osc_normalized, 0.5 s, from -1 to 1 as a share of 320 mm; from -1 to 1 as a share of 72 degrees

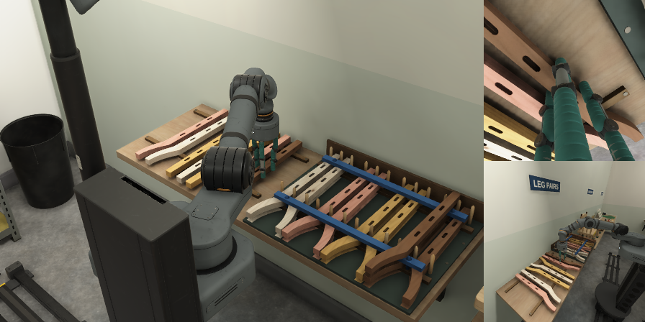R 625 320 31, -1 0 -100, 4 -100 0, 44. Base. Camera -533 -729 1159, 58 58 -57, 68 -73 -5

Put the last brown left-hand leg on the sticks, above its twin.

[0.003, -0.076, 0.231, -0.009, -0.004, -0.007, 0.50, 0.000, 0.000, 0.000]
